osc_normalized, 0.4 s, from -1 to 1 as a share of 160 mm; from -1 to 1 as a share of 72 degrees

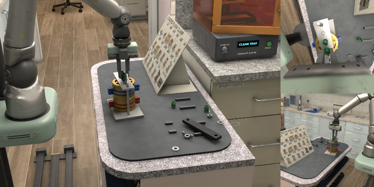R 410 35 170, 0 0 -100, 100 -2 0, 17. Base. Camera 283 -1300 741, 13 89 -44, 99 -15 -3

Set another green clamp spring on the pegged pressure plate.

[0.000, -0.001, -0.028, 0.000, 0.000, 0.000, 0.82, 0.000, 0.000, 0.000]
